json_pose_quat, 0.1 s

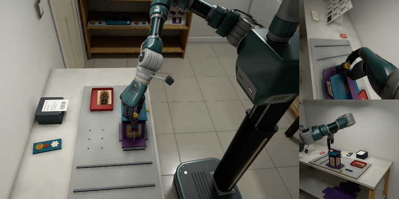R 510 -25 234, -2 0 -100, 76 65 -1, 23, tips 16 27 124, 23 66 125, 7 65 125, -10 43 56, -22 42 51. Base. Camera 609 552 916, -18 -68 -71, -98 20 6
{"arm": {"position": [0.510, -0.025, 0.234], "rotation": [0.007, -0.419, -0.908, 0.004], "gripper": 0.023, "thumb": [0.016, 0.027, 0.124], "index": [0.023, 0.066, 0.125], "middle": [0.007, 0.065, 0.125], "ring": [-0.010, 0.043, 0.056], "little": [-0.022, 0.042, 0.051]}, "base": [0.000, 0.000, 0.000]}

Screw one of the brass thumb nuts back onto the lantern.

{"arm": {"position": [0.511, -0.025, 0.235], "rotation": [0.008, -0.305, -0.952, 0.001], "gripper": 0.022, "thumb": [0.015, 0.028, 0.124], "index": [0.023, 0.065, 0.125], "middle": [0.006, 0.065, 0.124], "ring": [-0.011, 0.044, 0.055], "little": [-0.021, 0.041, 0.052]}}
